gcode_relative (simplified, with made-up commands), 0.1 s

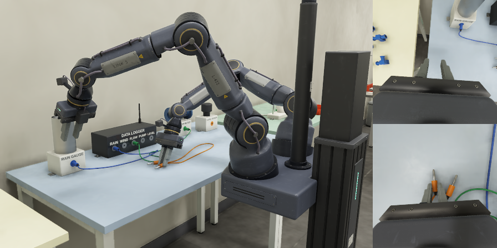R 475 155 776, -5 47 -88, 99 10 0, 12. L 467 562 979, 47 1 -88, 0 -100 -1, 30. Base. Camera -493 1116 1259, 64 -73 -23, -75 -66 -1

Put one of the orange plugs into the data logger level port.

T1 G91 G1 X1.2 Y-1.2 Z13.0 A-0.1 B-0.1 C-0.5 S0.2
